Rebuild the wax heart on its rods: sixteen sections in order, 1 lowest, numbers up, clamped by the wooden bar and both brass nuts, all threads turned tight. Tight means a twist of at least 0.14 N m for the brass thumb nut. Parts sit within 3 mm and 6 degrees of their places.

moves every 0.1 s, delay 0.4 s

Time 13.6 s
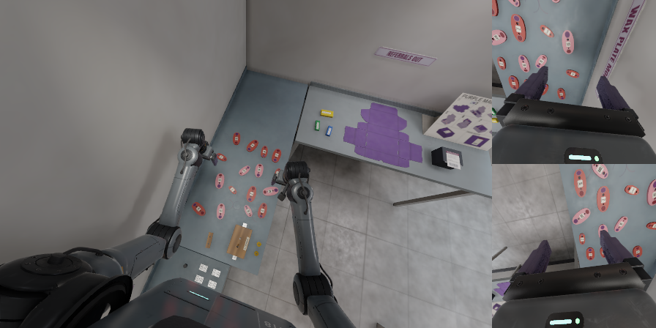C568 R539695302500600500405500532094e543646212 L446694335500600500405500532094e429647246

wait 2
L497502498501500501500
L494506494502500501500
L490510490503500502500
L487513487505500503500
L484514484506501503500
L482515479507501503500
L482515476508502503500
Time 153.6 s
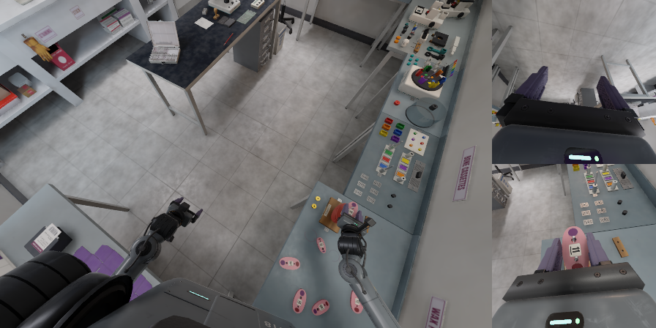C569 R624707274550555567583493444047e603632161 L439707279510590543414485549094e395628179

R500500500500500501500
hold
hold
R500509500500500502500
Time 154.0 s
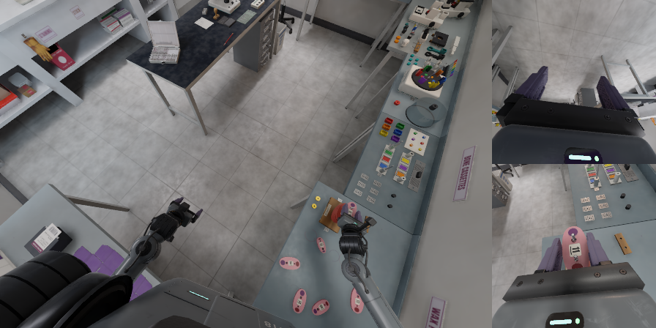C569 R624709274547558566583496444047e604631162 L439707279510590543414485549094e395628179

R500518500499500504500
R500522500
R500522500
R500517500
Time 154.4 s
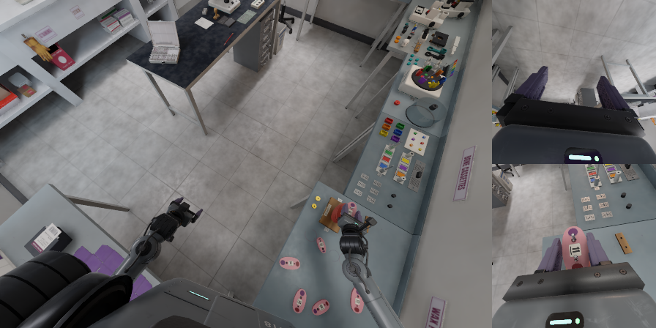C569 R624709274547558567583497444047e604631162 L439707279510590543414485549094e395628179

R500511500500500501515
R500505500
R500502500500500500500
R500500500
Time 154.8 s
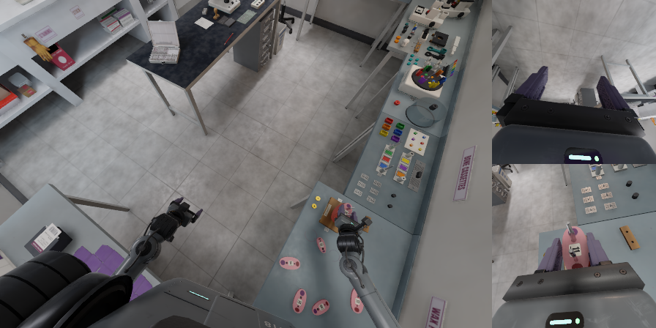C569 R624719274545560566583500444047e601634164 L439707279509590543414485549094e395628179

hold
hold
hold
hold
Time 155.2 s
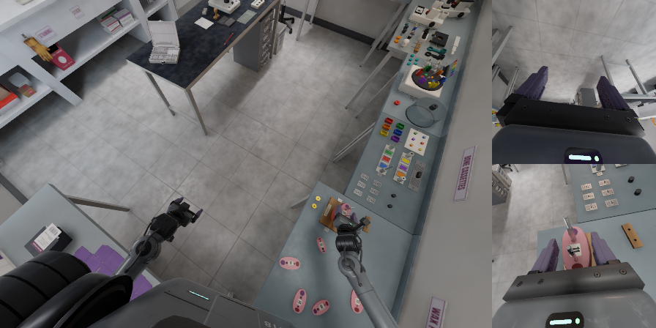C569 R624721274544561566583500444062e600636165 L439707279509590543414485549094e395628179

R494495491500500500510
R486489480500499500500
R478485467499497500500
R471483461499494500500
R466490463498484501500
R462499470497473502500
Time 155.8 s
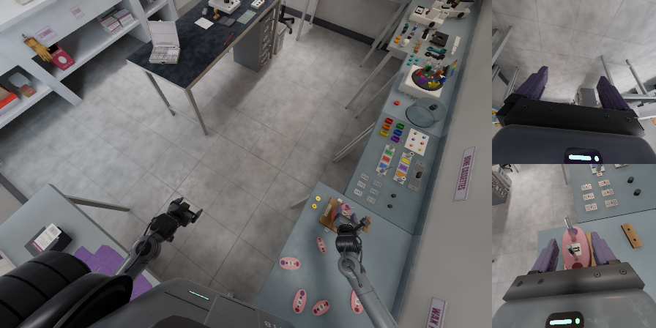C569 R623720273544560566583500444062e601635164 L439707279510590543414485549094e395628179

R464505475496468501500
R465508477496467501500
R464510478496467501500
R465510477496467500500
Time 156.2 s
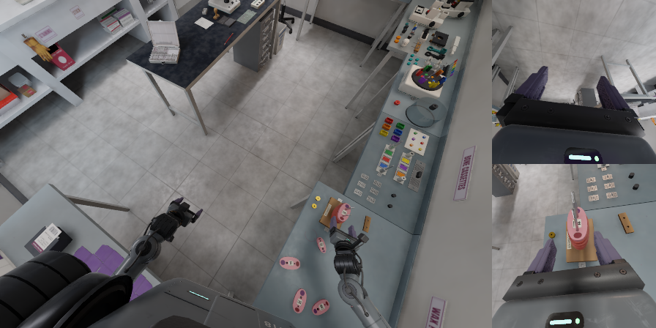C569 R613714260539562569587500451072e606624152 L439707279510590543414485549094e395628179

R466511476495467499500
R466511475495467499500
R467512475496467498500
R468513474496467498500
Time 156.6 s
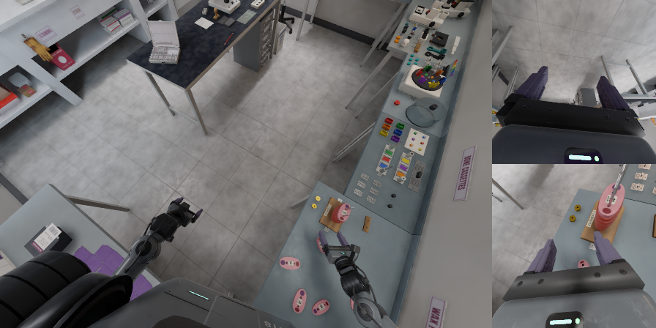C569 R595717247499567574600500502072e616611153 L439707279510590543414485549094e395628179

R467514474496467498500
R469515475496468497500
R475512480497475497500
R483509485498482498500
